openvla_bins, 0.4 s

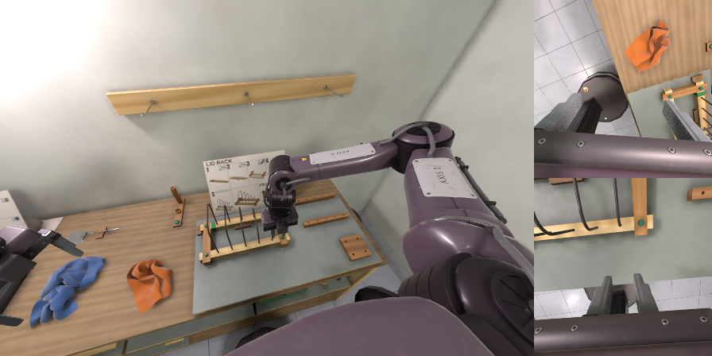R 39 196 633, 0 71 70, 98 -15 16, 28. L -435 206 351, 0 71 70, 17 -69 70, 110. Base. Camera 823, 0 -71 -70

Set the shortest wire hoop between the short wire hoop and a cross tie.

done
